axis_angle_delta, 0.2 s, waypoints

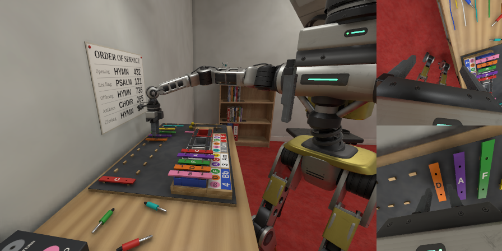R 425 -584 63, 0 0 -100, -68 -73 0, 38. L 436 140 284, 0 0 -100, 26 -97 0, 110. Base. Camera 732 220 351, -51 -81 -29, -84 54 -3

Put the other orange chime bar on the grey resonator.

right position: 0.0 0.0 -2.6; rotation: -0.55 -0.08 -0.83 0.6
left position: 0.0 0.0 0.0; rotation: 0.13 0.01 -0.99 0.3
base: 0.0 0.0 0.0
